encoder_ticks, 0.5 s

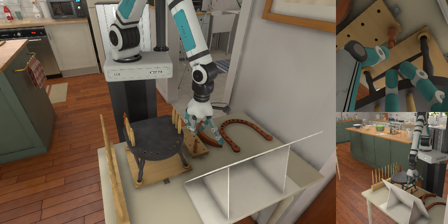R joints -36 32 117 0 32 113, 436 276 161, 0 0 -100, 22 -97 0, 21, tips 0 -19 146, 113 -36 129, 11 15 146, -11 15 147, -112 -37 129. Torso joints 712. Base. Camera 996 66 662, -81 12 -58, 15 99 0
1635,2410,3374,2046,2409,3339,21,0,-19,146,113,-36,129,11,15,146,-11,15,147,-112,-37,129,712,0,0,2048

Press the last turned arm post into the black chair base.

1635,2450,3368,2047,2370,3338,21,0,-18,146,112,-36,130,11,15,146,-11,14,146,-112,-37,129,712,0,0,2048
